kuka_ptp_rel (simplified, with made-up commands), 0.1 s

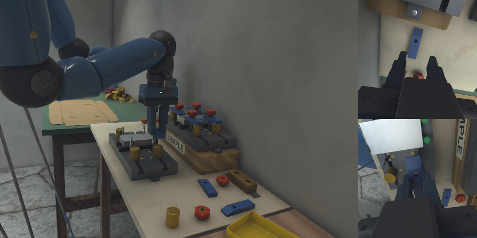R joints -23 1 109 0 -110 -68, 407 -76 823, 0 -1 -100, 100 3 0, 22. L joints 0 18 84 0 -102 -87, 545 215 806, -1 0 -100, -100 -5 1, 39. Torso joints 671. Base. Camera 141 -702 1046, 45 85 -27, 89 -45 8

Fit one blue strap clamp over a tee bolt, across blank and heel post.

R: PTP_REL {A1 -0.49, A2 0.20, A3 -0.87, A4 0.02, A5 0.75, A6 1.13}
R: GRIP(0.0)
L: PTP_REL {A1 0.36, A2 -0.10, A3 -2.42, A4 0.26, A5 2.80, A6 -0.76}
